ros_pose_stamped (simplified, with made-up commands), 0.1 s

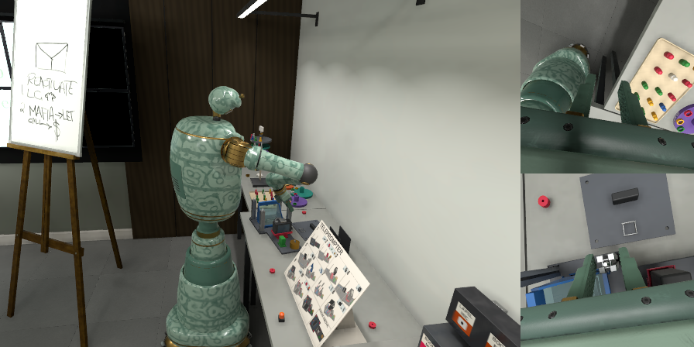R 426 -130 129, 49 -8 -87, -17 -99 0, 32. L 333 357 196, -1 0 -100, 98 -18 -1, 32. Base. Camera -553 -1434 919, 48 81 -35, 87 -50 4
right_pose: {position: {x: 0.4263, y: -0.1303, z: 0.1294}, orientation: {x: 0.962, y: -0.082, z: 0.259, w: 0.019}}
right_gripper: {position: 0.0319}
left_pose: {position: {x: 0.3335, y: 0.3568, z: 0.1965}, orientation: {x: -0.767, y: -0.641, z: 0.003, w: 0.004}}
left_gripper: {position: 0.0319}
base: {forward: 0.0000, left: 0.0000, turn_left: 0.000}

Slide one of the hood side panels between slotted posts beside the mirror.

right_pose: {position: {x: 0.4270, y: -0.1316, z: 0.1720}, orientation: {x: 0.963, y: -0.087, z: 0.255, w: 0.018}}
left_pose: {position: {x: 0.3334, y: 0.3568, z: 0.1966}, orientation: {x: -0.767, y: -0.641, z: 0.003, w: 0.004}}
base: {forward: 0.0000, left: 0.0002, turn_left: 0.000}
